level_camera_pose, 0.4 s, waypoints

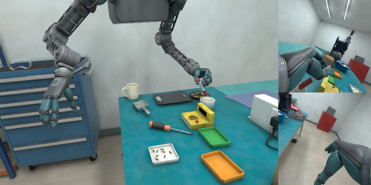R -277 268 515, 7 99 -11, -26 -9 -96, 96, tips 15 -12 123, 21 106 124, 4 106 125, -13 107 122. L 300 276 827, -44 38 -81, -75 34 57, 11, tips 15 -34 124, 21 -61 125, 4 -60 125, -12 -58 122. Base. Camera 1196, -2 35 93, 100 6 0
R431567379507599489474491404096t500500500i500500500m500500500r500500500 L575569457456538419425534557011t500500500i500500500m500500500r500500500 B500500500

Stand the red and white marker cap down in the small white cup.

L577578458456539419429540558000t498484494i499509497m500504498r500503499
